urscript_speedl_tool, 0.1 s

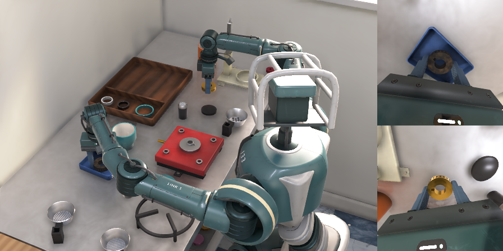R 77 1158 1703, 0 100 -1, -10 -1 -99, 55. L -294 1184 1281, 1 100 0, -100 1 0, 56. Base. Camera 1202, 0 62 78, 100 0 0

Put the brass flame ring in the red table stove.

speedl(in_tool([0.004, 0.045, -0.169, -0.08, 0.02, 0.73]), a=5) # right
rq_move(142) # right
speedl(in_tool([0.000, 0.000, 0.000, 0.00, 0.00, 0.00]), a=5) # left
rq_move(148) # left
set_base([0.000, 0.000, 0.00])
